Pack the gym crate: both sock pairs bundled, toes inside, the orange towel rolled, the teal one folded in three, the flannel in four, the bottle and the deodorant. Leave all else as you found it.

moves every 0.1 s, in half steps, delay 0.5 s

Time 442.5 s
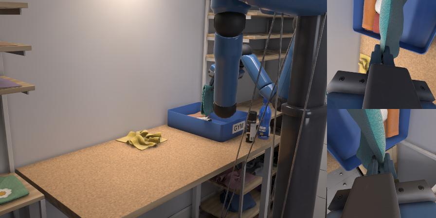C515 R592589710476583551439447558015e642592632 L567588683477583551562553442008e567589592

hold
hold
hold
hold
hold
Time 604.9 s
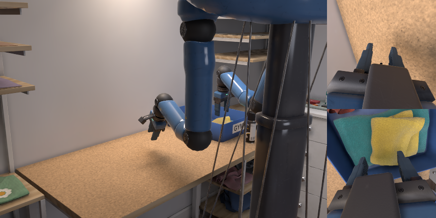C515 R582626696503599517574486566067e610592617 L489636630477583551533556424039e531600527

hold
R509506504497502501495
R521512506493502502500
R534518511489502500494
R543524512487502501500
R546526513484502503494
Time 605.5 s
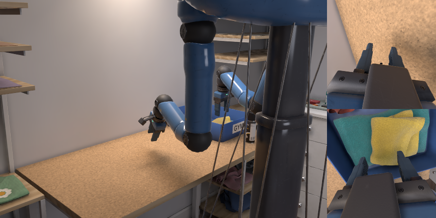C515 R582626696504599517574486566067e610593617 L489637630477583551533556424039e531602527

R546524513485502501500
R546524513485504501494
R542524514485504501500
R534520511487502501494
R527512508491502501500
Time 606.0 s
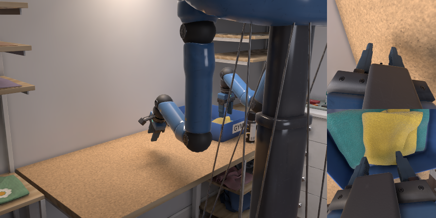C515 R589630698503600509575492565061e612592620 L489637630477583551533556424039e531602527

R514506503496502500494
R504500501500500500500
R501500498503500499495
hold
R498500499500500500500
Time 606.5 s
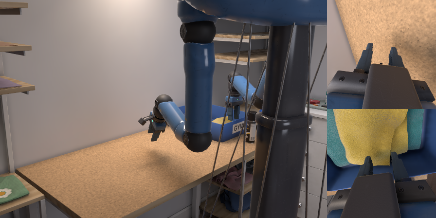C515 R601636702502600494577503564043e616588628 L489637630477583551533556424039e531602527

hold
hold
R500506500
R502514501
R502524501498498499500
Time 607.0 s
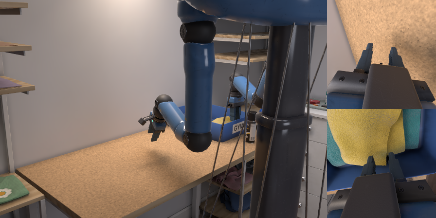C515 R603637702502600493578503563032e617588628 L489637630477583551533556424039e531602527

R501530503
R501528503
R501520503
R500508500
hold
